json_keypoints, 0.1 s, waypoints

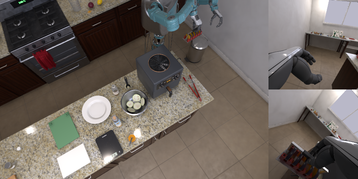R 410 -156 307, 0 0 -100, 89 -45 0, 9, tips 14 35 124, 20 58 125, 4 59 126. L 531 101 190, 3 -75 -66, -100 -3 -1, 46, tips 15 -16 124, 21 -77 125, 4 -78 125. Base. Camera 592 -1330 1418, -28 33 -90, 85 52 -8
{"right": {"points": [410.7, -155.4, 426.6, 397.3, -149.3, 306.6, 423.0, -162.1, 306.5], "thumb": [13.9, 34.7, 124.0], "index": [20.2, 58.0, 125.2], "middle": [4.4, 58.9, 125.6]}, "left": {"points": [527.5, 191.1, 268.7, 498.1, 99.6, 189.7, 564.1, 101.9, 190.0], "thumb": [14.6, -16.2, 124.0], "index": [21.0, -76.8, 125.2], "middle": [4.2, -77.6, 125.1]}, "base": [0.0, 0.0, 0.000]}

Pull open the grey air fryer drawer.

{"right": {"points": [409.2, -155.7, 428.6, 399.7, -151.7, 308.6, 417.6, -160.6, 308.6], "thumb": [15.4, 54.7, 116.1], "index": [20.1, 45.9, 120.9], "middle": [4.2, 51.2, 122.3]}, "left": {"points": [526.3, 191.3, 270.1, 497.0, 100.0, 190.7, 562.9, 102.3, 191.2], "thumb": [14.6, -16.0, 124.0], "index": [21.0, -77.5, 125.0], "middle": [4.2, -76.7, 125.4]}, "base": [39.0, 23.5, -0.093]}
